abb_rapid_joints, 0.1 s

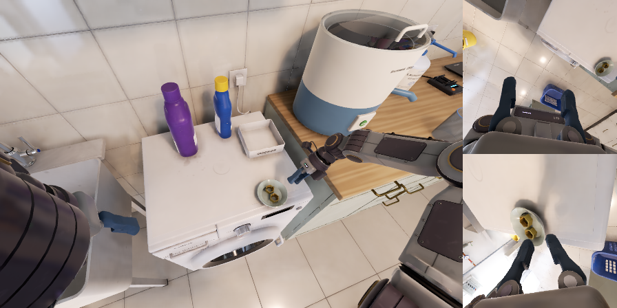R joints 157 55 -21 98 6 -51 -32, 345 -396 919, 15 55 -82, -23 -79 -57, 20. L joints 165 -11 32 71 61 -91 -28, 359 79 1218, 0 0 -100, 0 -100 0, 72. Torso joints 454. Base. Camera 220 -42 1488, 49 -33 -81, -57 -82 0
T_ROB_R: MoveAbsJ [157.3,54.7,-21.0,97.7,6.1,-50.9,-31.6], vmax, fine, tool0;
T_ROB_R: g_MoveTo 19.8;
T_ROB_L: MoveAbsJ [165.2,-10.9,31.5,71.1,60.7,-91.4,-27.5], vmax, fine, tool0;
T_ROB_L: g_MoveTo 72.0;
Set_torso [453.7];
Set_base [0.0,0.0,0.0];

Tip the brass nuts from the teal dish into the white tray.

T_ROB_R: MoveAbsJ [151.3,56.2,-17.2,98.4,5.0,-46.4,-31.7], vmax, fine, tool0;
